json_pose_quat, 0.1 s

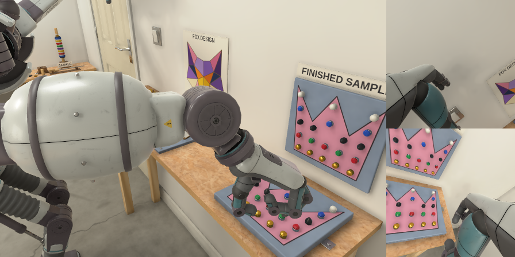R 540 -862 957, -1 0 -100, 87 -49 -1, 25, tips 24 26 133, 25 90 135, 9 54 93. L 561 94 1345, 36 3 -93, -93 1 -36, 119, tips 22 14 152, 30 -130 154, 6 -130 154. Base. Camera 249 -1147 1346, 39 80 -46, 89 -45 -3
{"right": {"position": [0.540, -0.862, 0.957], "rotation": [0.001, -0.863, -0.505, 0.004], "gripper": 0.025, "thumb": [0.024, 0.026, 0.133], "index": [0.025, 0.090, 0.135], "middle": [0.009, 0.054, 0.093]}, "left": {"position": [0.561, 0.094, 1.345], "rotation": [0.141, -0.696, 0.695, -0.116], "gripper": 0.119, "thumb": [0.022, 0.014, 0.152], "index": [0.030, -0.130, 0.154], "middle": [0.006, -0.130, 0.154]}, "base": [0.000, 0.000, 0.000]}

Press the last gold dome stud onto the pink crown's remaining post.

{"done": true}
